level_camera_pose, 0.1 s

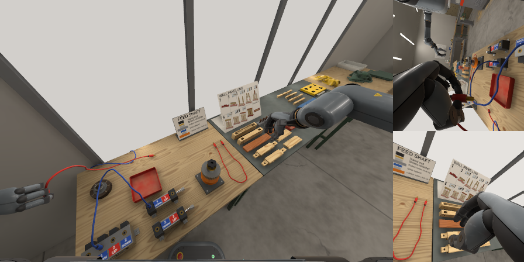R 308 397 372, 0 100 0, 0 0 100, 27, tips 17 25 124, 25 68 124, 6 69 125, -15 69 121. L -488 455 160, 24 72 66, -97 24 9, 2, tips 14 -30 108, 24 -52 109, 6 -45 64, -14 -43 56. Base. Camera 748, 0 71 70, 100 0 0
R577599343500600500500500600027t500500500i500500500m500500500r500500500 L378614290524572566403524509002t500500500i500500500m500500500r500500500 B500500500

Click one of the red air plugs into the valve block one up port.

Rt500500499 L382617280543562565410527533000t506482492i499516488
